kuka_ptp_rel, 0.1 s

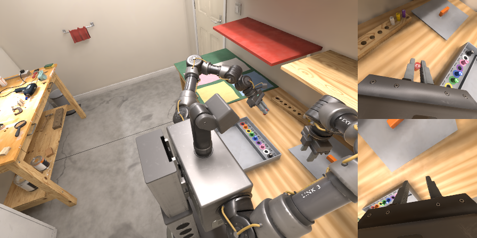R joints 137 9 -123 106 -54 39 -154, 475 -90 147, 0 0 -100, -34 -94 0, 44. L joints 118 61 -118 118 -34 9 -85, 543 242 94, 38 -61 -69, -85 -53 0, 15. Torso joints 552. Base. Camera -78 -355 860, 13 71 -70, 93 -33 -16

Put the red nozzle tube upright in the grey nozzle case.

R: PTP_REL {A1 0.02, A2 0.03, A3 0.01, A4 0.06, A5 0.00, A6 -0.02, A7 0.03}
L: PTP_REL {A1 0.48, A2 1.22, A3 -0.01, A4 0.01, A5 -0.82, A6 3.56, A7 -3.55}
L: GRIP(9.8)
